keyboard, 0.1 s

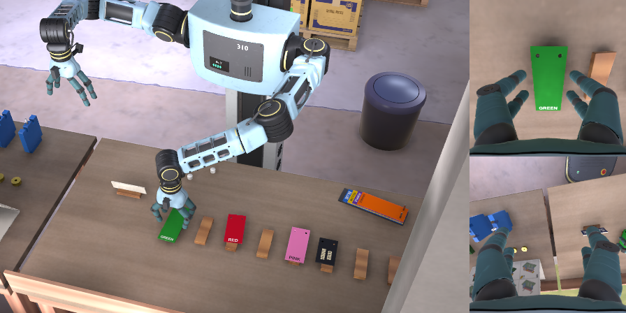R -487 1088 1327, 0 100 0, 92 0 -39, 112, tips 19 -66 131, 19 66 131, -19 66 131, -19 -66 131. L -171 1318 1037, 0 100 0, 95 0 -32, 64, tips 19 40 131, 19 -40 131, -19 -40 131, -19 40 132. Base. Camera 1352, 0 72 70, 100 0 0

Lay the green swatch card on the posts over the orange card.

L> f3
